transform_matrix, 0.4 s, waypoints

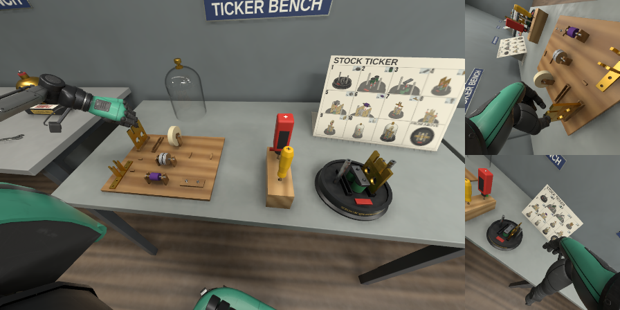R 417 -360 1098, 0 0 -100, 94 35 0, 96, tips 15 -12 123, 21 106 124, 4 106 125, -13 107 122, -28 104 102. L 467 616 920, 48 15 -87, -28 96 1, 8, tips 15 -31 124, 15 -63 126, 6 -44 74, -10 -40 66, -21 -39 60. Base. Head 24 38. Camera 139 34 1282, 62 32 -71, 40 -92 -6
right matrix: -0.345 0.938 0.002 0.417 0.938 0.345 -0.002 -0.360 -0.003 0.001 -1.000 1.098; gripper: 0.096; thumb: 0.015 -0.012 0.123; index: 0.021 0.106 0.124; middle: 0.004 0.106 0.125; ring: -0.013 0.107 0.122; little: -0.028 0.104 0.102
left matrix: -0.834 -0.277 0.477 0.467 -0.235 0.961 0.146 0.616 -0.499 0.010 -0.867 0.920; gripper: 0.008; thumb: 0.015 -0.031 0.124; index: 0.015 -0.063 0.126; middle: 0.006 -0.044 0.074; ring: -0.010 -0.040 0.066; little: -0.021 -0.039 0.060
base: 0.000 0.000 0.000
head: 0.413 0.668

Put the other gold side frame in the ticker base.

right matrix: -0.346 0.938 0.002 0.417 0.938 0.346 -0.002 -0.360 -0.003 0.001 -1.000 1.098
left matrix: -0.834 -0.278 0.477 0.468 -0.236 0.961 0.147 0.616 -0.499 0.010 -0.867 0.906; thumb: 0.015 -0.030 0.125; middle: 0.006 -0.044 0.073
